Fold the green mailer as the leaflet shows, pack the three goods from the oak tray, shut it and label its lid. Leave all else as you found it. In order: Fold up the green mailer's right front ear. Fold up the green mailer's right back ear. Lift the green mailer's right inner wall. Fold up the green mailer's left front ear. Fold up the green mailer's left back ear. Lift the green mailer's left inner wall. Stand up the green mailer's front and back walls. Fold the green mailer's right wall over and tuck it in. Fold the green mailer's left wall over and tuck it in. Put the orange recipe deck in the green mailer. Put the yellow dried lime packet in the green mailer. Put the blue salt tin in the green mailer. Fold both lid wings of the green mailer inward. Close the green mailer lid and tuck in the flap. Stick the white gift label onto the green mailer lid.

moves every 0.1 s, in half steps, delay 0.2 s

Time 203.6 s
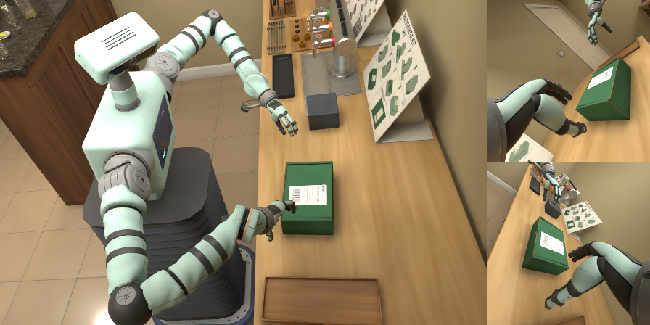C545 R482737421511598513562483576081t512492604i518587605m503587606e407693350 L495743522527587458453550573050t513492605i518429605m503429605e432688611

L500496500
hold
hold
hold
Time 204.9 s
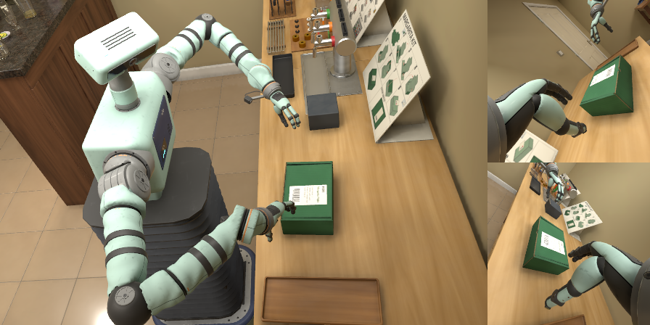C545 R481737421511599513562483576081t512492604i518587605m503587606e407693350 L496743524527587458453550573050t513492605i518429605m503429605e430690611

hold
hold
hold
hold
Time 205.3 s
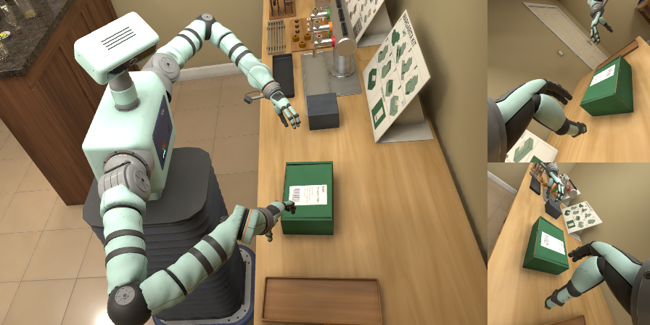C545 R481737421511599513562483576081t512492604i518587605m503587606e407693350 L496743524527587458453550573050t513492605i518429605m503429605e430690611

done
